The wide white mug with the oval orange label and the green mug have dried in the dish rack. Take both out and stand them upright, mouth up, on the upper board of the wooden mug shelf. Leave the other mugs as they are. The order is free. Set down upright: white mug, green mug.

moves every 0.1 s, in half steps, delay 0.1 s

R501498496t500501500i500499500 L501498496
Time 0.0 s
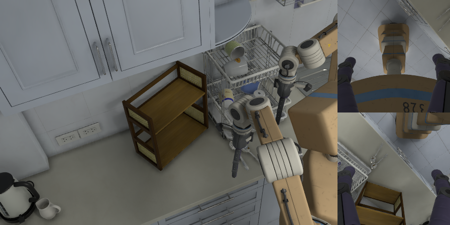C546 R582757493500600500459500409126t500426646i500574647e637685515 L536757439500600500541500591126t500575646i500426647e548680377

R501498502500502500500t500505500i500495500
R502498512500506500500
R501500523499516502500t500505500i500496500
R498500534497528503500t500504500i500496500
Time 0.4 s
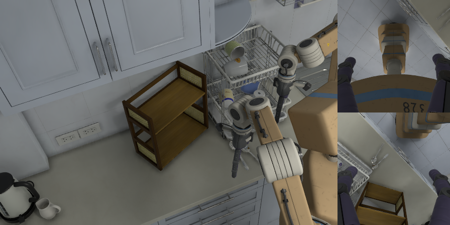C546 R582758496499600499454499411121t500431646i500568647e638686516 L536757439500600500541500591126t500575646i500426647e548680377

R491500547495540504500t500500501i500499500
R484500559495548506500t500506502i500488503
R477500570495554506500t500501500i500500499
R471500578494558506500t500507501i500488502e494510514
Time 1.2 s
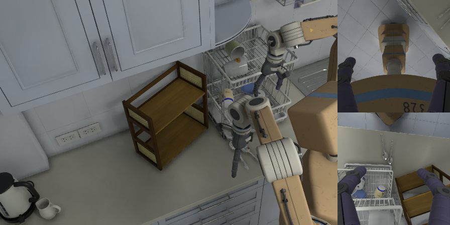C546 R573760523487599494408486464092t500442648i500551649e638691523 L536757439500600500541500591126t500575646i500426647e548680377

R481506562498558515500
R481506562497558518500
R483506562497558518500
R484506565495558518500
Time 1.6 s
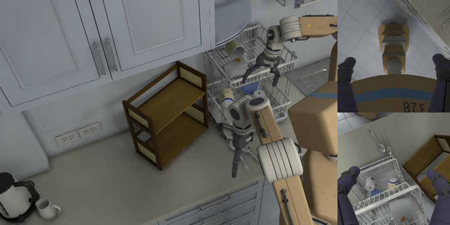C546 R568762540473596499404474511114t500434646i500565647e641697527 L536757439500600500541500591126t500575646i500426647e548680377

R485506574493558519500
R484504578491554517500
R485504588487556519500
R485502594487556519500
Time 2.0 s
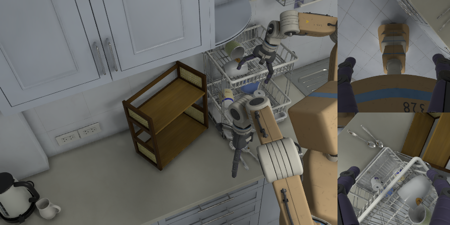C546 R564764558462592505422465552114t500434646i500565647e641704532 L536757439500600500541500591126t500575646i500426647e548680377

R488502598485554519500
R490502599483554520500
R498504590481550520500
R504506574482546518500
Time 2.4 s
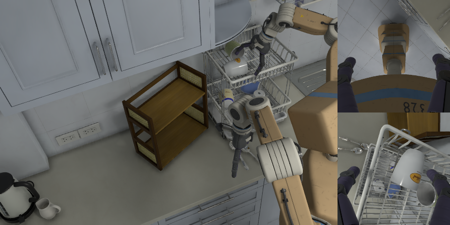C546 R562765577454588509449465579114t500434646i500565647e639707535 L536757439500600500541500591126t500575646i500426647e548680377

R506508553486536515500
R505508532491526511500
R503506516496516507500 L503498495
R502504506
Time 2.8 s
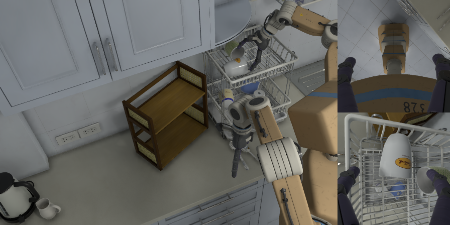C546 R563767588448585512472470591114t500434646i500565647e638712538 L536757439500600500541500591126t500575646i500426647e547680376

R501502502501502502500
R501500498
R503498495500500500500
hold
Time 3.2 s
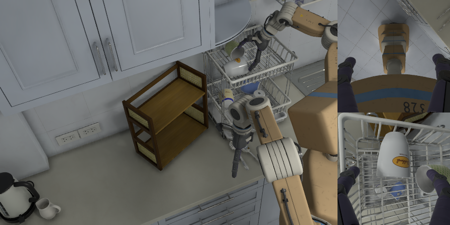C546 R563768589447584512474470592114t500434646i500565647e638714539 L536757439500600500541500591126t500575646i500426647e548680377

hold
R501496496
R499498496t500505500i500496500
R491510498t500509501i500491502
R480524502t500504500i500497500
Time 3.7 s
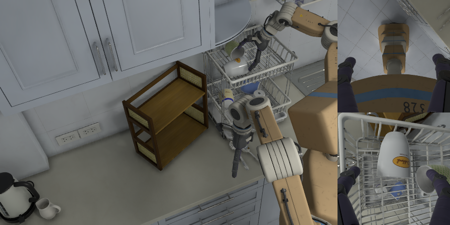C546 R562769589447584512474470592110t500436646i500563647e638714539 L536757439500600500541500591126t500575646i500426647e548680377

R470542505499500498500t500507501i500490501
R464550505t500513501i500479501
R466552504502500499500t500501500i500496500
R471544502t500494499i500508498
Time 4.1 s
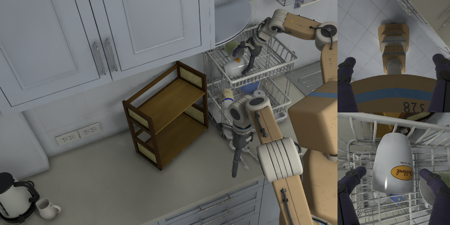C546 R554780591449585512474471592082t500449647i500547649e630717541 L536757440500600500541500591126t500575646i500426647e548680377

R482530501
R487520498
R495508497
hold
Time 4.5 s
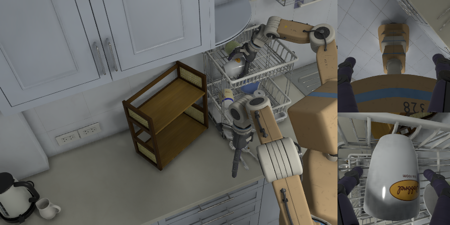C546 R551786592449585512474471592104t500439646i500560646e628719542 L536757439500600500541500591126t500575646i500426647e548680376

Ri500501500
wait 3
R502494493
R504492493
R504492493
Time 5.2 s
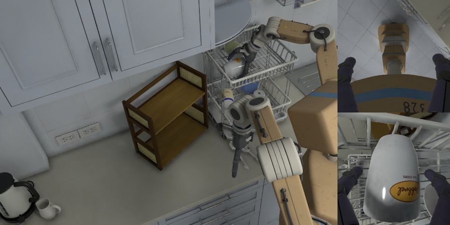C546 R551785591448585513474470592106t500439646i500561646e628719542 L536757439500600500541500591126t500575646i500426647e548680377

hold
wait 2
Rt500505500i500494500
hold
hold
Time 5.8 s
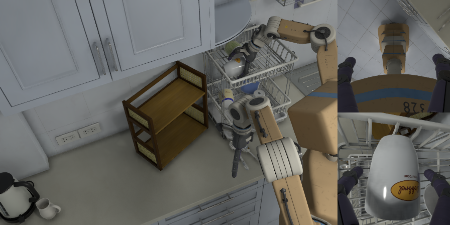C546 R551785591448585513474470592098t500442646i500557646e628719542 L536757439500600500541500591126t500575646i500426647e548680377

Rt500502500i500494500
Ri500494500
Rt500497500i500494500
Ri500494500
Ri500494500
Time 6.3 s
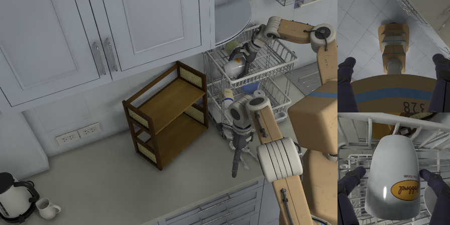C546 R551785591448585513474470592091t500444646i500551646e628719542 L536757439500600500541500591126t500575646i500426647e548680377

Ri500494500
Ri500494500
Ri500495500
Rt500506500
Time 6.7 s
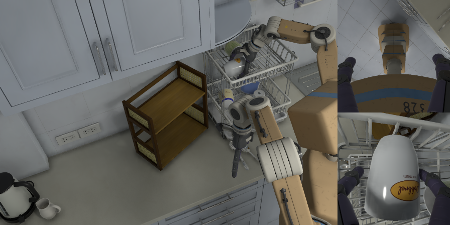C546 R551785591448585513474470592087t500441646i500545646e628719542 L536757439500600500541500591126t500575646i500426647e548680377

Rt500515500i500485499
Rt500524499i500473495
Rt500527498i500465491
hold
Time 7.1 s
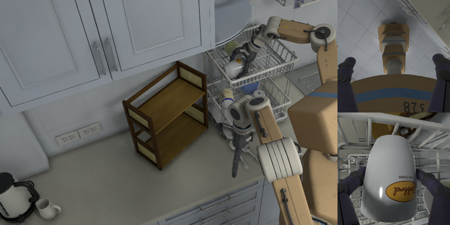C546 R551785591448585513474470592068t500452646i500537646e628719542 L536757439500600500541500591126t500575646i500426647e548680377

R505490494t500527496i500464489
R506480494i500463489
R510468491502498501500
R515462487505496503500
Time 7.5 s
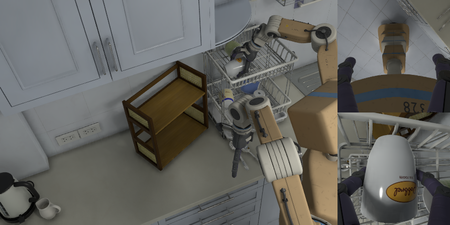C546 R552783591448585513474470592068t500453646i500538646e629718542 L536757440500600500541500591126t500575646i500426647e548680376

R520458483507492502500
R521456481509488503500
R521458481512484507500
R520460477517480507500
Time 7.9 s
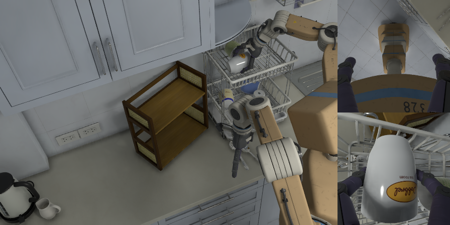C546 R556775588445582514468464588067t500454646i500538646e635717541 L536757439500600500541500591126t500575646i500426647e548680376

R515462473521476508500
R510466470524476510500
R502466466526474511500
R493466464528472510500
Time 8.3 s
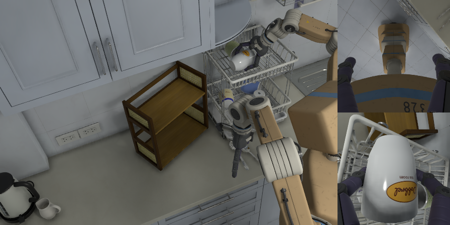C546 R558768584437576517457448574067t500454646i500538646e645722540 L536757439500600500541500591126t500575646i500426647e547680376

R486466460533470511500e515556508
R476466457535468512500
R467466454538466516500
R458470450543466518500e479582513
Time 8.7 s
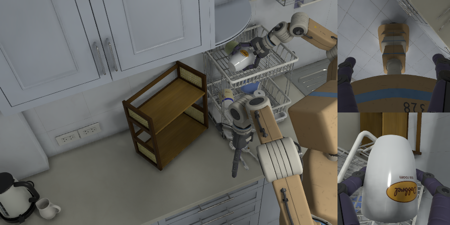C546 R552761575425563519448426543067t500453646i500538646e648739542 L536757439500600500541500591126t500575646i500426647e547680377

R449476449544466520500e477580507
R443488448542468523500e475582501
R435498451541472525500e478582496
R427512451542474527500e472592490
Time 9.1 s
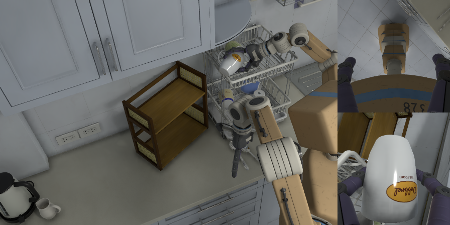C546 R539758565412544517456410504067t500453646i500538646e643756543 L536757439500600500541500591126t500575646i500426647e547680377

R425522458539478524500
R419528462537482520500
R417534467537488512500
R410538471539492505500
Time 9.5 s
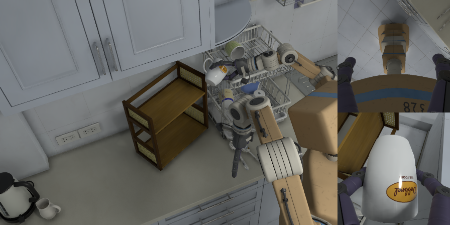C546 R523763558405528515469408477067t500453646i500537646e638769541 L536757440500600500541500591126t500575646i500426647e548680377

R403538475543492495500
R399538478545494489500
R401538482547496482500
R399538485548498473500e384508477
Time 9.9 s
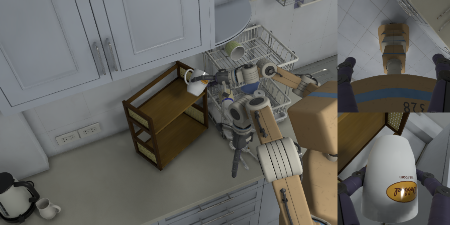C546 R499773554406528520466424445067t500453646i500538646e615778538 L536757439500600500541500591126t500575646i500426647e548680377

R400540488549496468500
R407540491548496467500
R418542498548496465500
R430544504545494463500
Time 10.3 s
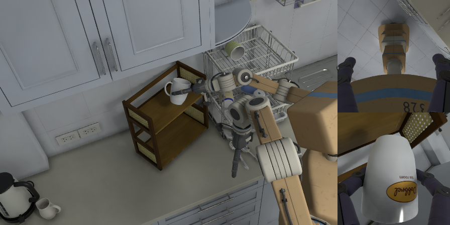C546 R479783553414542529453458422067t500454646i500538646e593775532 L536757439500600500541500591126t500575646i500426647e548680377

R442548509543494464500
R456546513538494468500
R470542518528496475500
R479534519520498483500
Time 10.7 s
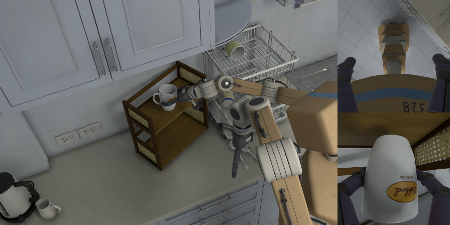C546 R468794556423552538452492413067t500454646i500538646e579768527 L536757439500600500541500591126t500575646i500426647e548680377

R486526517512498490500
R491518513506500494500
R496510507
R500502500
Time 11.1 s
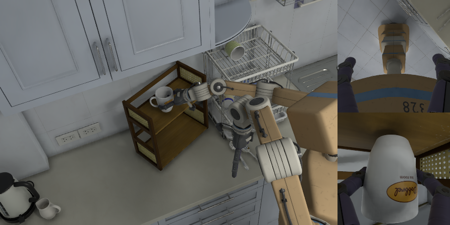C546 R465800559426554540453500412067t500454646i500538646e575766523 L536757440500600500541500591126t500575646i500426647e548680377

R504496499
hold
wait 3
R505494496
hold
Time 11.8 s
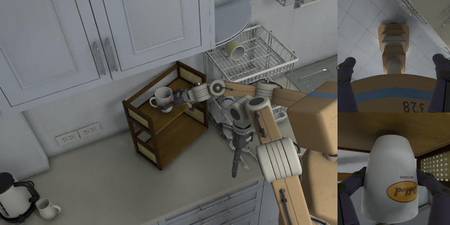C546 R465800559426554540452500412067t500454646i500538646e575766523 L536757439500600500541500591126t500575646i500426647e548680377

hold
hold
R503504495
R503514495
R505518496
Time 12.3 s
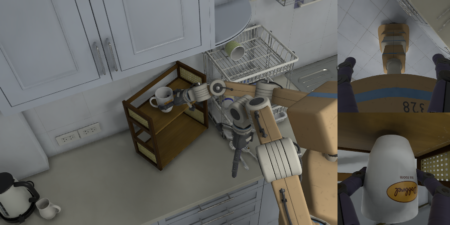C546 R465801559426554540452500412067t500454646i500538646e575767523 L536757439500600500541500591126t500575646i500426647e548680377

R505514496
R503510495
R503508495
R503506495
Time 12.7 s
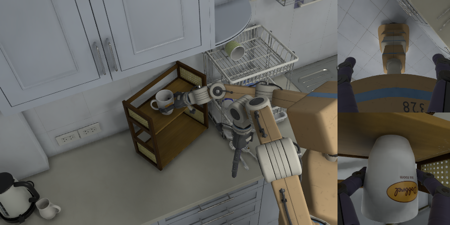C546 R465805559426554540452500412067t500454646i500538646e575768522 L536757440500600500541500591126t500575646i500426647e548680377

hold
R505506496
hold
R504506499
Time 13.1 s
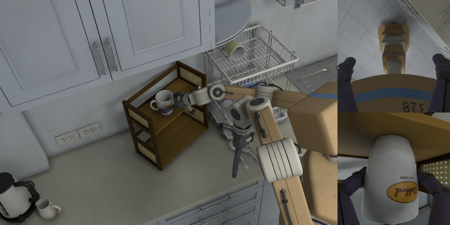C546 R465805559425553540452500412067t500454646i500538646e575768522 L536757439500600500541500591126t500575646i500426647e548680377

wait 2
Rt500519498i500471493
Rt500506500i500490499
R505504496t500499500i500501500
R505502496t500497500i500503500
Rt500495500i500504500
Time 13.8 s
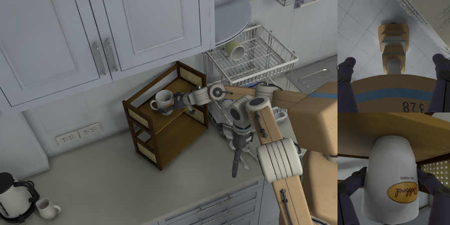C546 R465805559425553540452500412070t500453646i500540646e575768522 L536757439500600500541500591126t500575646i500426647e548680377

R503496495t500484500i500520500
R503492495t500480500i500526500
R505490494t500488500i500521500
R508490493t500494500
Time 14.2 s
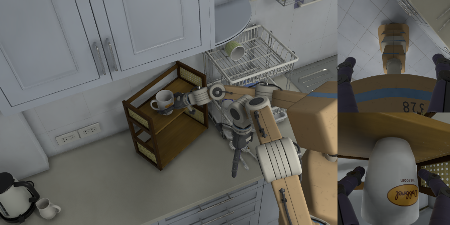C546 R465805559426554540452500412108t500435646i500560647e575768522 L536757439500600500541500591126t500575646i500426647e548680377

R514490490i500502500
R517486488
R523484485502502499500t500501500
R528478483502506499500
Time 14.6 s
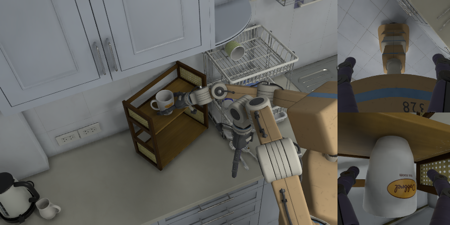C546 R467804558426553540452500412116t500433646i500565647e577769524 L536757439500600500541500591126t500575646i500426647e548680377

R536472481502510501500
R545464482504516501500
R551456489506524500500
R559446501507530502500
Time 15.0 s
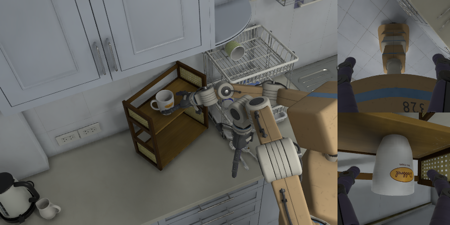C546 R474799555429552547446502416115t500434646i500565647e583772528 L536757439500600500541500591126t500575646i500426647e548680377

R567438513507534502500
R577434525507536502500
R582434536505536503500
R589438544503534503500
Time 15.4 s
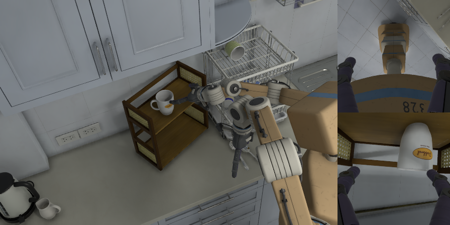C546 R491785560443548567426505433115t500434646i500565647e588774530 L536757439500600500541500591126t500575646i500426647e548680377

R592446547501530502500
R594456549498528501500
R595464551496526499500
R597472552494522500500
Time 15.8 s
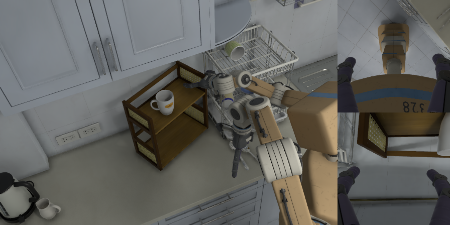C546 R508776569455547576415503448115t500434646i500565647e591779529 L536757439500600500541500591126t500575646i500426647e548680377

R598478554493520498500
R599482558493518498500
R600484560491516498500
R599488564491512497500
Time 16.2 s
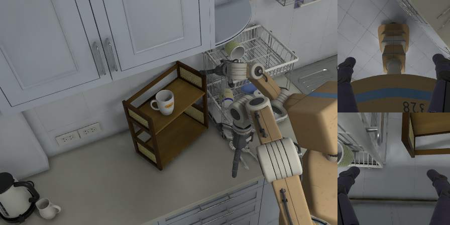C546 R531771584468552579408501462115t500434646i500565647e595786526 L536757439500600500541500591126t500575646i500426647e548680377

R598492567489510497500
R592494570489506499500
R589496573489500499500
R578496572488494502500
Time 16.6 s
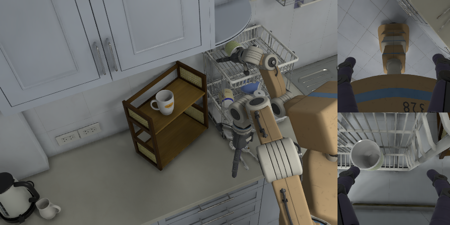C546 R549770597472558576406499466115t500434646i500565647e595786526 L536757439500600500541500591126t500575646i500426647e548680377

R561498563489494503500
R538498543491496505500
R518500524493498504500
R504500513
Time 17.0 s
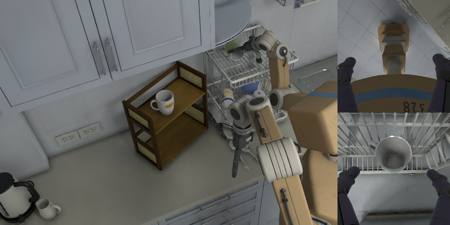C546 R562771610468564570407494463115t500434646i500565647e594781529 L536757440500600500541500591126t500575646i500426647e548680377

R500500506499500502500
R500500500
hold
R501496498
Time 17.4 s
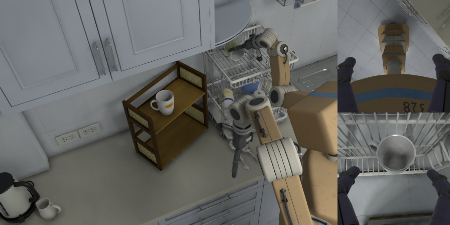C546 R563772613466565568408491463115t500434646i500565647e595780531 L536757439500600500541500591126t500575646i500426647e548680377

hold
R499496498t500504500i500496500
R492504507t500507501i500490502
R484514517499502498500t500504500i500496500
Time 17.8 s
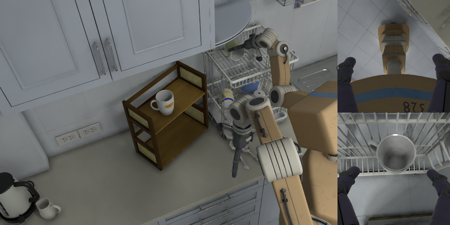C546 R562772614466565568408491463111t500436646i500563647e596779531 L536757439500600500541500591126t500575646i500426647e548680377

R478526532t500507502i500488502
R475534541500502500500t500499500i500502499
R477536540t500505501i500491501
R483534534501500502500t500497499i500506499
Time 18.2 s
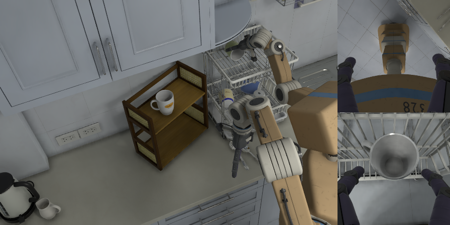C546 R557779622468566568407492464099t500441647i500556648e604777536 L536757440500600500541500591126t500575646i500426647e548680377

R489524526
R492514515
Ri500503499
R499498498
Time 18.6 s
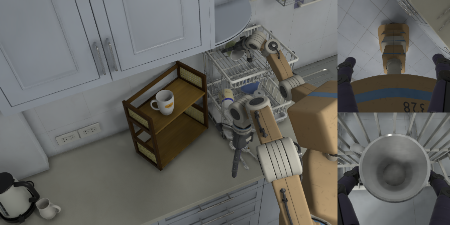C546 R554784627468566568407492464104t500439647i500560647e606775537 L536757439500600500541500591126t500575646i500426647e548680376

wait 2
R503496495
hold
Rt500506500i500496500
hold
Ri500496500
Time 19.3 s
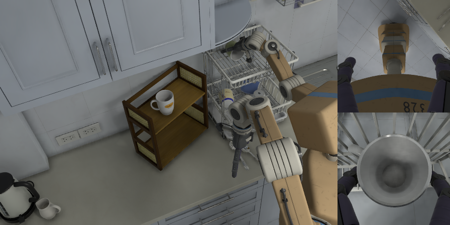C546 R554784628468565568407492464104t500440646i500560647e606775537 L536757439500600500541500591126t500575646i500426647e548680377

Ri500495500
Ri500495500
Rt500497500i500495500
Rt500496500i500495500
